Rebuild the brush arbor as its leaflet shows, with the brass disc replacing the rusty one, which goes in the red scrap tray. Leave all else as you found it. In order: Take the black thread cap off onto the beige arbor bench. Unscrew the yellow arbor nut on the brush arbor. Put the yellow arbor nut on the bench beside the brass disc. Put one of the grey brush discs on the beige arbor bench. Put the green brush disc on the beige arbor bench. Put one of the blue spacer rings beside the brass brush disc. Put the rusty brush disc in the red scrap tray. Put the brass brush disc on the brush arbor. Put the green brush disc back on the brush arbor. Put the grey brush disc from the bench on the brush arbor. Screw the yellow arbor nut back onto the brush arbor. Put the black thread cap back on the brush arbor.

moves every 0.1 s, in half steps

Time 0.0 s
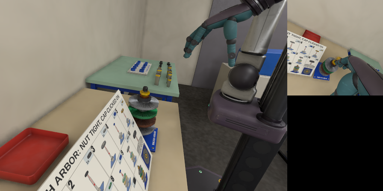C524 R545521361500600500413500549096t515488623i521606624m504606625r487607622l472604602e617459425

R501500502
B505502500
B517507500
B531514500
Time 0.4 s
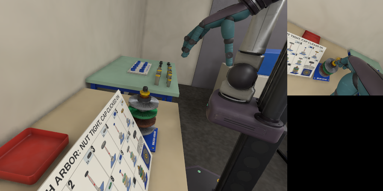C524 R541520361500600500413500549096t515488623i521606624m504606625r487607622l472604602e614459425

R493500504 B540518500
B540518500
B531514501
B515507501
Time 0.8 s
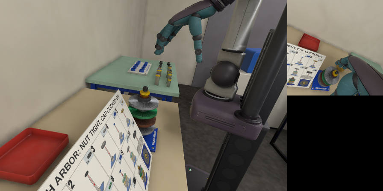C524 R523521362501600500413500549096t515488623i521606624m504606625r487607622l472604602e597459426

hold
hold
hold
hold
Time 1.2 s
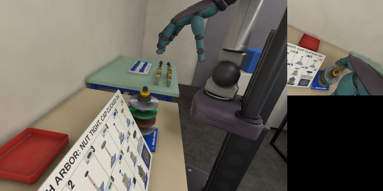C524 R525520362500600500413500548096t515488623i521606624m504606625r487607622l472604602e597459427

hold
hold
hold
hold
Ri499500500m500495500r500499500
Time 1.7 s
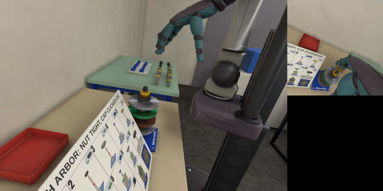C524 R524521362500600500413500549096t515488623i521606624m504606625r487607622l472604602e596459426

Ri497500500m500471496r500482501l500495503
Ri495500500m501446477r501452490l503467506
Ri495500500m502447460r502437461l507440489
Rm502468455r502455449l507442460
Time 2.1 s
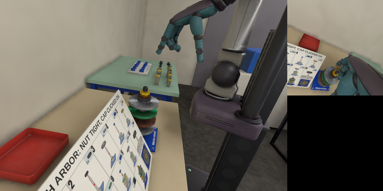C524 R524521362500600500413500549074t515488623i516605624m505549595r489547599l477556602e596459426

Rm501489470r502481459l502469454
Rr501497482l501494468
Rr500500496l501501491
Rr500500495l501500496
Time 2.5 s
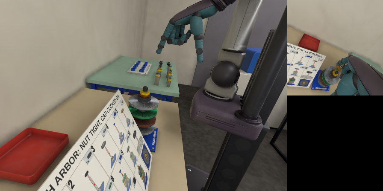C524 R524521362500600500413500549072t515488623i515605624m506544574r490540570l479539562e596459426

Rr500500498
Rr500500498l500500498
Rr500501499
Rt500501501i500498501
R499502504500496500500t500512502i500483502
R496504509500490500500t500512501
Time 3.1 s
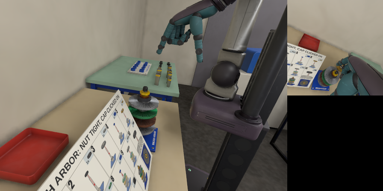C524 R524521362500600500412500548068t515490624i515601625m506544574r490540567l479539560e596459426

R493508519500482500500t500514501i500487500
R491512527500472500500t500508500i500491499
R489516532500464500500i500489500
R486518537500458500500t500502498i500488500
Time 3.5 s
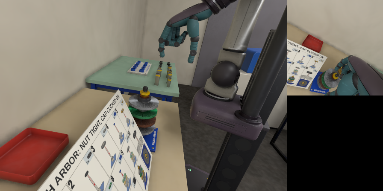C524 R523522365500600501407500536044t515504625i515583625m506544574r490541567l479539560e600459430

R484520540498456501500t500508499i500488500
R483522540498454501500t500511500i500495500
R483522540499452502500t500511500i500495500
R483522540501452502500t500511500
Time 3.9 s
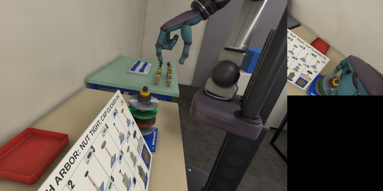C524 R520526371500600500401500512030t515514624i515573625m506543574r490541567l479539560e607460435

R483520540500454500500t500499500i500498500
R483520542500454500500t501512498i502485497m500500498r500500498l500501499
R483522542500454500500t500504500i500499500m501500500r500500499l500501500
R483522542498452501500i499502500m500500501
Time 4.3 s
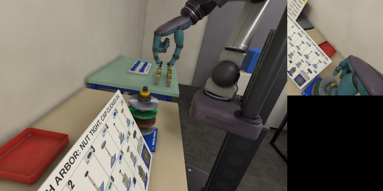C524 R517529378501600501401501486015t516523624i517563624m506543573r490541565l479539559e612461439

R483522540498452501500t499500501m500500501r500500501
R483520540498452501500l500499500
R483520540501452502500
R483522542501454502500
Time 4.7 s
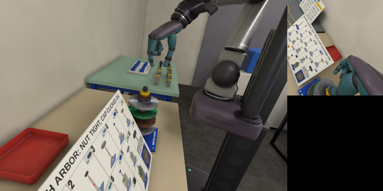C524 R514533384501600500408501461019t515523625i515571625m506543574r490540566l478539560e612462442

R483522540501454502500e480500518
R483522540500454500500
R483522540500452500500
R481522541500452500500
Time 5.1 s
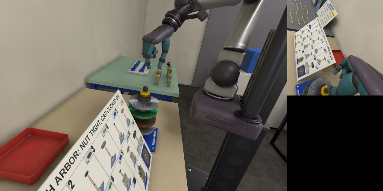C524 R511537390501600500421501439019t515523625i515571625m506543574r490540566l478539560e609462444

R482520539498452501500e467492480
R485520535499452502500e468490461
R488526531499458502500e468488447
R489536526501468502500e465488437
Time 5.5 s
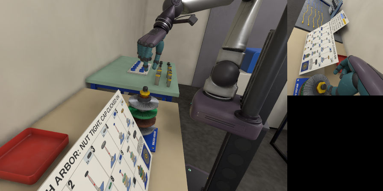C524 R509540396501600500439500421019t515523625i515571625m506543574r490540566l478539560e604460440

R492546521501480502500
R496548514
R500538508
R501522504
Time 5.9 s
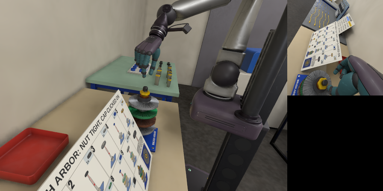C524 R507547398500600500446500416019t515523625i515571625m506543574r490540566l478539560e599459431

hold
hold
hold
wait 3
R505498503
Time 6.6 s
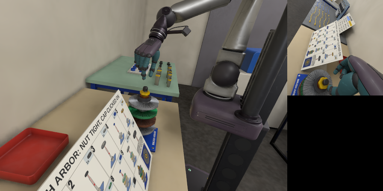C524 R507549398500600500446500416019t515523625i515571625m506543574r490540566l478539560e598459430

hold
hold
hold
R502502499t500501500
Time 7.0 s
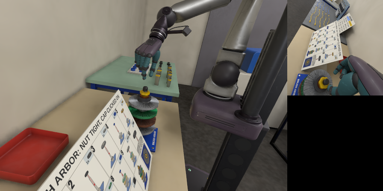C524 R508549398500600500446500416019t515523625i515571625m506543574r490540566l478539560e599459431

R500514500t500505499i500497500r500500499
R500530500t501510498i501493499m500500498r500500498l501501498
R498548501t500500499i500499500m500501500r500499500l501500500
R500560500t500497500m500500501r500500501
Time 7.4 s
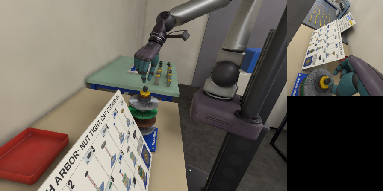C524 R507554398500600500446500416013t515528623i516567625m506544573r490540565l479539559e597459427

R500558500r500500501l500500501
R501548502
R501530504t500499501
hold
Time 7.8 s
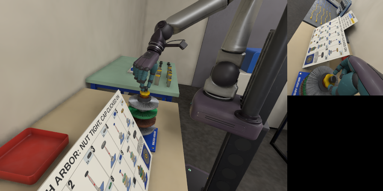C524 R507561398500600500446500416017t515524624i515569625m506543575r490540566l479539559e592459419

hold
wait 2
Rt500506500i500496500
hold
Rt500506500i500496500
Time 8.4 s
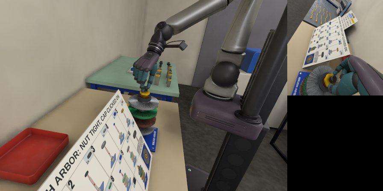C524 R507561398500600500446500416012t515528625i515567625m506543575r490540566l479539559e591459419

Rt500505500i500496500
Rt500505500i500496500
Rt500505500i500496500
Rt500504499i500497499
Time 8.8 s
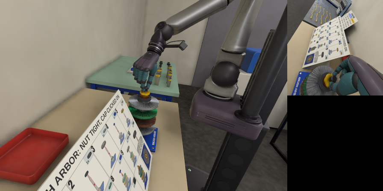C524 R507561398500600500446500416005t515533625i515563625m506543574r490540565l479539558e591459419

Rt501512496i501489497m500500498r500500498l500500498
Rt502519493i503482494m500500497r500500497
Rt502522491i503480492m500500497l501500497
Rt502522492i503479492m500500497r500500497
Rm500500497r500500497l501501497
Rt503522492m500500497
Rm500500497r500500497l500500498
Rm500500497l500500498
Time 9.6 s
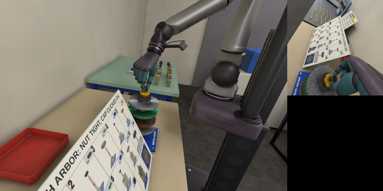C524 R507562398500600500446500416005t514533624i515562625m506544569r490540561l479540554e591459419

Rm500500497r500501497l500500498
hold
R502492501m500500497r500501498l500501498
R502486499
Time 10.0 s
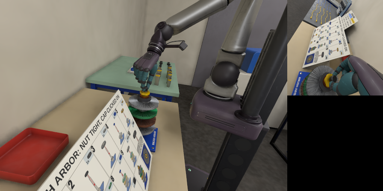C524 R507561398500600500446500416005t514533624i515562625m507544565r490541557l479540552e591459419

R502482499
R500476500m500501498r499501499l500501499
R502472501
R501464504500502500500
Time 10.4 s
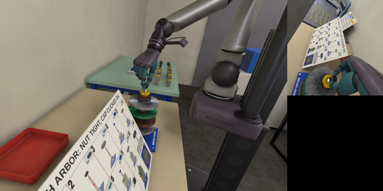C524 R507558398500600500446500416005t515534624i515562625m507545562r490542556l478542551e593459422

R504460520500506500500
R503462539500510500500
R503486570500516500500
R504514594500522500500
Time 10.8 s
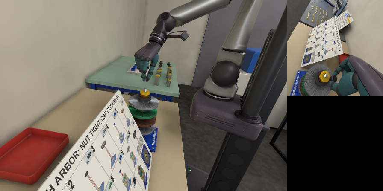C524 R507553404500600500441500419005t515534624i515562625m507545562r490542556l478542551e598459429

R505546611499526498500
R505566619499528498500
R503578620500528500500e417508405
R503586618500528500500
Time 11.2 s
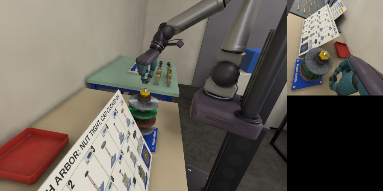C524 R508563423501600499430500429005t515534624i515562625m507545562r490542556l478542551e592459422

R502590616502528501500
R504594613502528501500
R505596613502528501500
R505600611500528500500e341560498
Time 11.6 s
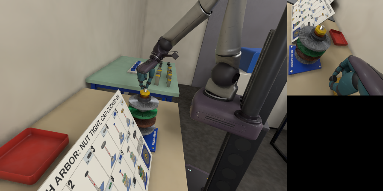C524 R508578440500600500420500441005t515534624i515562625m507545562r490542556l478542551e570464410

R506602607500530500500e341570519
R505604605500530500500e348578537
R506606600500530500500e360584555
R505608598501528502500e371590566
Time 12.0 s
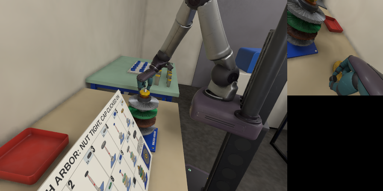C524 R508595457501600500411501454005t515534624i515562625m507545562r490542556l478542551e545476415

R505610590501528502500e386596572
R504610580501526502500e400596572
R506602557500522500500
R504588536500516500500
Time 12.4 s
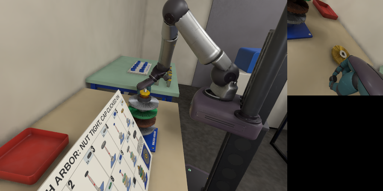C524 R509612469501600499406500467005t515534624i515562625m507545562r490542556l478542551e528491426

R505566517
R504546507
R502526501
R502512501
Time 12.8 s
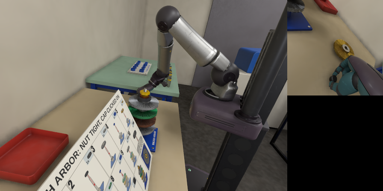C524 R509620470501600499405500469005t515534624i515562625m507545562r490542556l478542551e523498430

hold
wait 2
Rt502516495i503484495r500501500
Rt501506499i501495499
R502498499t500499500i500501500r500499500
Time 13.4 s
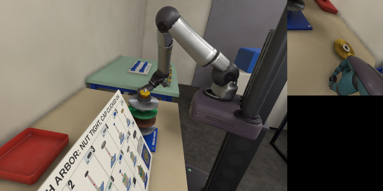C524 R509620470501600500405500469006t515533625i515563625m507545562r490543556l478542551e523499431

R502494499t500497500i500503500r500499500
R502480499t500495500i500505500
R502458499t500481499i500517499m500499505r500500503l500499503
R501430489t500483500i500514500m500499506r500499504e540444466
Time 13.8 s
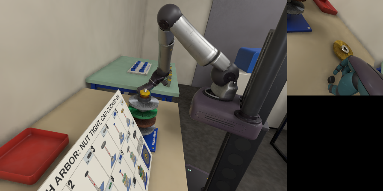C524 R509616470501600500405500469022t515522625i515574625m507544565r490541558l478541552e524496430

R501406475t500488500i500509500m500500506r500499508l501498506e562424449
R502394448500498500500m500500506l501499503e586408429
R502388427m500500506l500500502e610398420
R501390410500498500500r500500502l500500502e631398421
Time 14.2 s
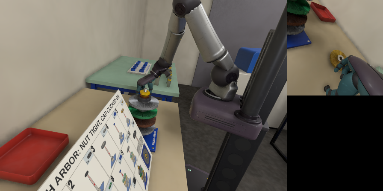C524 R509600462500600500405500469032t515514625i515579625m507544573r490540565l478540556e536483420

R501394402500498500500e650402430
R502398398500496500500r500500501e667408446
R501402394r500500501l500500502e685418472
R501404394e695428504
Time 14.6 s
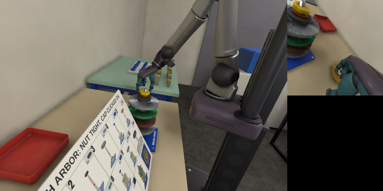C524 R508584445500600500406500467032t515514625i515579625m507544574r490540566l478540559e561468410

R501410394498498501500e701440555
R502416399498498501500e688456602
R502426406l501499500e661476633
R499430409500498500500
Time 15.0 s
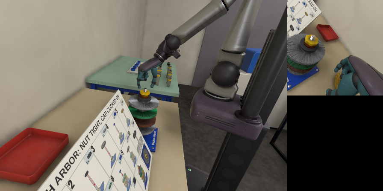C524 R509571429501600500406501466032t515514625i515579625m507544574r490540566l479539559e592459421

R496428406501498502500
R494424400
R496424393501498502500
R499432390501498502500
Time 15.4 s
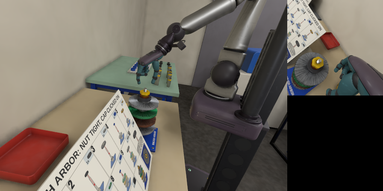C524 R507560413500600500406500465032t515514625i515579625m507544574r490540566l479539559e605460434

R499450396
R501476410
R501514437
R502548464
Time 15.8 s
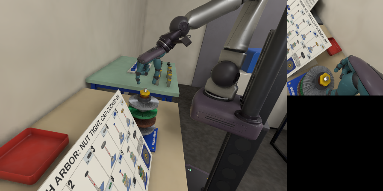C524 R507557400500600500407500464032t515514625i515579625m507544574r490540566l479539559e606460434

R502562487
R501558498
R501538502
hold
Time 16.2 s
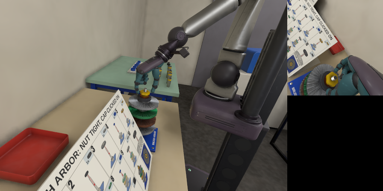C524 R507565398500600500407500464032t515514625i515579625m507544574r490540566l479539559e599459429

hold
R502500501
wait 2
Rt500505500i500495500
hold
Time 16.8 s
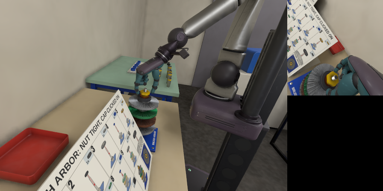C524 R507566398500600500407500464031t515515625i515578625m507544574r490540566l479539559e599459428

Rt500505500i500495500
Rt500505500i500495500
Rt500505500i500495500
Rt500505500i499500500
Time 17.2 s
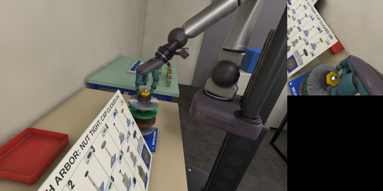C524 R507566398500600500407500464022t515521625i515573626m507544574r490540566l479539559e599459428

Rt500505500i500501500
Rt500504499i500495499
Rt501509498i502487498m500500498r500500497l500501498
Rt501511497i502486497m500500497l501500497
Rt501513497i502486497m500500497r500500497
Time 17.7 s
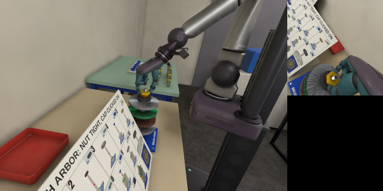C524 R507566399500600500407500464019t515524624i515571625m507544572r490540564l479539557e599459428

Rm500500497r500500497l501501498
Rt501514497i501486497m500500497r500500497l500500498
Rm500500497l500500498
Ri501485497m500500497r500500497l500500498
Rt502515496m500500497l500501498
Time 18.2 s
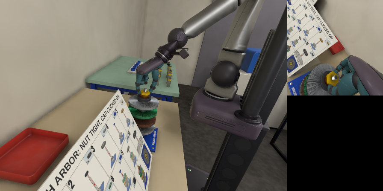C524 R507566399500600500407500464018t515524624i515571625m507544568r490540560l479539554e599459428

R502498501500498500500t502516496i503484496m500500497r500501497l500501498
R502500501500486500500i503483496m500500497l500501498
R502500501500474500500t502516496r500501498
R502500501500458500500t502518495i503481495m500501498l500501499
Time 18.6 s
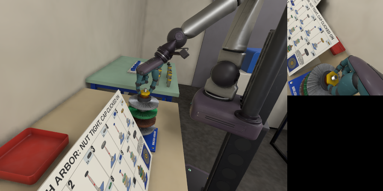C524 R507566399500600500409500459018t516525624i515571625m507544564r490541558l478541552e598459428

R504498499500446500500t501520494i503479494r500501499l500501499
R504498499498434501500t501522493i504476493
R501498498498426501500t501524492i504473491r499501499
R501498498498420501500r499501499
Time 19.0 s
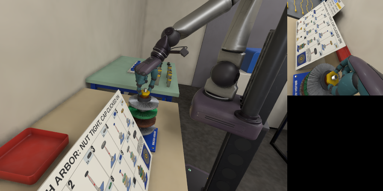C524 R507566399500600501426501433018t515526624i515571625m507545563r490542557l478542551e594459424

R503498497498416501500
R504498499498430501500r500501499
R504498501498454501500
R504498501
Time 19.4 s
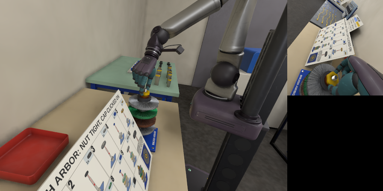C524 R507566398500600500457500410018t515525624i514570625m507545563r490543556l478542551e585460418

hold
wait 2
R502498501
hold
hold
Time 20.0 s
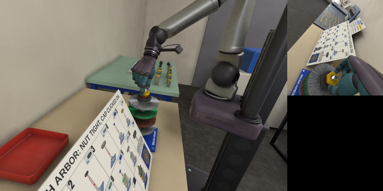C524 R506566398500600500461499408018t515525624i514570625m507545563r490543556l478542551e583460418

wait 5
Rt502524493i504476493
R504498501t501512497i502488497
R506498500500498500500t500499500i500501500
Rt500498500i500502500
R506498500500500500500t500496500i500504500
R509502508t501492500i501506500m500499503r500499502l500499502
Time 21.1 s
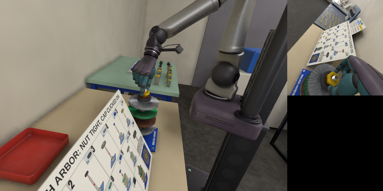C524 R507566398500600500461500408022t514522624i514574625m507545563r490543556l478542551e584460418

R515506515t501492500i501507500m500499506r500499503l500499503
R532506518t501495500i501502500m500500507r500498507l501497504
R551504519m500500506r500500505l501499505
R554500530m500500505r500499503
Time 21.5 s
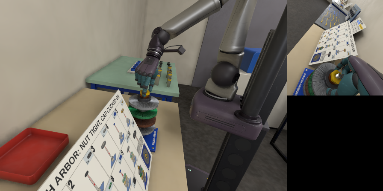C524 R511566400500600499460499408033t515515624i515583625m507544570r490541562l479539555e586460420

R544500546i501494500m500499504r500500502l500500503
R515500558i500492500r500500502
R482500559i500491500r500500502l500500502
R454500542r500500502
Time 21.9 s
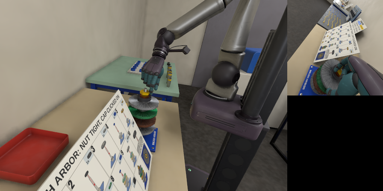C524 R516567407500600499461499408030t515515624i517577626m507543574r490541564l478539558e589459422

R435498521i498497499
R437500489i497503500l501500501
R453502461i497508501r500499501
R486502444i498512501
